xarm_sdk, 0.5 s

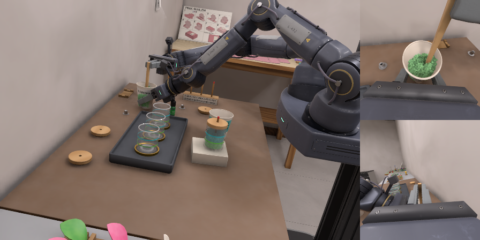R 672 -87 157, 33 94 6, 94 -33 -2, 9. L 672 -55 29, 78 -21 -59, -26 -96 0, 52. Base. Camera 420 1112 462, 9 -92 -39, -98 -14 12
right.set_servo_cartesian([671.6, -86.6, 157.5, -21.0, -86.2, -88.1])
right.set_gripper_position(67)
left.set_servo_cartesian([672.3, -55.3, 29.4, 180.0, -54.0, -15.3])
left.set_gripper_position(402)
base.move(0.0, 0.0, 0.0)

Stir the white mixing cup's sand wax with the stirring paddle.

right.set_servo_cartesian([652.9, -49.0, 158.0, 109.6, -86.9, -218.4])
right.set_gripper_position(0)
left.set_servo_cartesian([672.6, -54.3, 29.4, 180.0, -54.0, -15.2])
left.set_gripper_position(379)
